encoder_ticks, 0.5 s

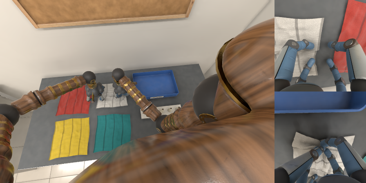R joints -23 1 7 103 -1 -103 -98, 528 -120 840, 1 -1 -100, -39 92 -1, 0, tips 0 11 173, 14 0 172, 0 30 176, -14 1 171. L joints 30 62 -114 90 55 -74 7, 603 82 840, 4 10 -99, -40 91 8, 65, tips 0 45 179, 40 1 177, 0 -39 177, -45 0 179. Torso joints 538. Base. Head -28 64. Camera 90 -27 1761, 38 -20 -90, -46 -89 0
1791,2056,2131,3216,2042,878,933,0,0,11,173,14,0,172,0,30,176,-14,1,171,2384,2755,750,3067,2679,1211,2124,65,0,45,179,40,1,177,0,-39,177,-45,0,179,538,0,0,2048,1735,2777

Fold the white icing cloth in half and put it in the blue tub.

1790,2056,2131,3216,2042,878,933,0,0,19,167,1,0,164,0,10,165,-5,0,165,2379,2750,756,3058,2680,1219,2118,26,0,26,173,19,0,169,0,-19,170,-19,0,169,538,0,0,2048,1735,2777
